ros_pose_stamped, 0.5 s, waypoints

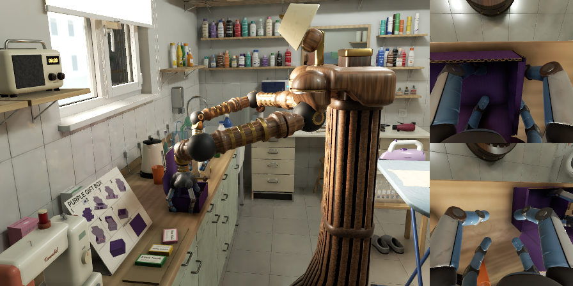R 661 -213 1004, -1 37 -93, 70 67 26, 80, tips 0 -49 179, 51 0 179, 0 51 179, -49 0 179. L 650 90 902, 0 3 -100, -70 71 2, 95, tips 0 57 179, 57 0 178, 0 -57 178, -57 0 179. Base. Camera 177 1763 1631, 18 -96 -23, -98 -18 -3
right_pose: {position: {x: 0.6614, y: -0.2133, z: 1.0040}, orientation: {x: -0.368, y: -0.911, z: -0.173, w: 0.074}}
right_gripper: {position: 0.0805}
right_thumb: {thumb_x: 0.0000, thumb_y: -0.0492, thumb_z: 0.1786}
right_index: {index_x: 0.0507, index_y: 0.0003, index_z: 0.1792}
right_middle: {middle_x: 0.0004, middle_y: 0.0509, middle_z: 0.1791}
right_ring: {ring_x: -0.0489, ring_y: 0.0001, ring_z: 0.1789}
left_pose: {position: {x: 0.6496, y: 0.0896, z: 0.9018}, orientation: {x: -0.380, y: 0.925, z: 0.012, w: 0.005}}
left_gripper: {position: 0.0945}
left_thumb: {thumb_x: 0.0000, thumb_y: 0.0573, thumb_z: 0.1788}
left_index: {index_x: 0.0568, index_y: 0.0002, index_z: 0.1785}
left_middle: {middle_x: 0.0004, middle_y: -0.0569, middle_z: 0.1784}
left_ring: {ring_x: -0.0570, ring_y: -0.0002, ring_z: 0.1788}
base: {forward: 0.0000, left: 0.0000, turn_left: 0.000}

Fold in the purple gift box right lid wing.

right_pose: {position: {x: 0.7182, y: -0.1987, z: 1.0046}, orientation: {x: -0.369, y: -0.913, z: -0.162, w: 0.070}}
right_gripper: {position: 0.0795}
right_thumb: {thumb_x: 0.0000, thumb_y: -0.0488, thumb_z: 0.1786}
right_index: {index_x: 0.0497, index_y: -0.0002, index_z: 0.1791}
right_middle: {middle_x: 0.0001, middle_y: 0.0500, middle_z: 0.1791}
right_ring: {ring_x: -0.0490, ring_y: 0.0001, ring_z: 0.1789}
left_pose: {position: {x: 0.6506, y: 0.0911, z: 0.8875}, orientation: {x: -0.384, y: 0.923, z: 0.032, w: 0.014}}
left_gripper: {position: 0.0970}
left_thumb: {thumb_x: 0.0000, thumb_y: 0.0571, thumb_z: 0.1788}
left_index: {index_x: 0.0563, index_y: -0.0093, index_z: 0.1804}
left_middle: {middle_x: 0.0025, middle_y: -0.0595, middle_z: 0.1804}
left_ring: {ring_x: -0.0569, ring_y: -0.0002, ring_z: 0.1787}
base: {forward: 0.0000, left: 0.0001, turn_left: -0.001}
